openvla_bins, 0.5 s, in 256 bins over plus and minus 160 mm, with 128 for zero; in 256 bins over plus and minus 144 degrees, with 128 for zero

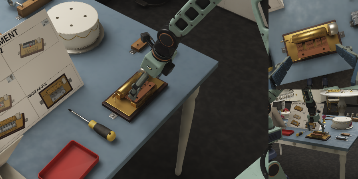R 37 -15 1387, -25 51 83, 62 -57 54, 130. Base. Camera 1859, 1 -68 -73

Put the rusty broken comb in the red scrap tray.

127 140 140 128 128 128 240 128 128 128
